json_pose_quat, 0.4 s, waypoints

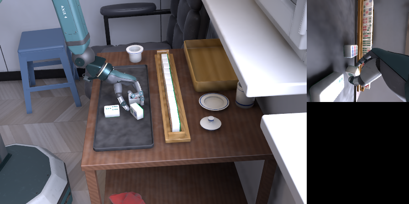R 651 -4 38, 43 -48 -76, 74 67 0, 26, tips 16 19 124, 15 75 126, 7 44 73. Camera 930 -972 779, -17 79 -59, 98 19 -3
{"arm": {"position": [0.651, -0.004, 0.038], "rotation": [0.314, 0.382, 0.858, -0.140], "gripper": 0.026, "thumb": [0.016, 0.019, 0.124], "index": [0.015, 0.075, 0.126], "middle": [0.007, 0.044, 0.073]}}

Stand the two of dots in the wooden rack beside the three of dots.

{"arm": {"position": [0.651, -0.004, 0.027], "rotation": [0.314, 0.382, 0.858, -0.139], "gripper": 0.023, "thumb": [0.015, 0.020, 0.124], "index": [0.016, 0.073, 0.125], "middle": [0.006, 0.044, 0.074]}}
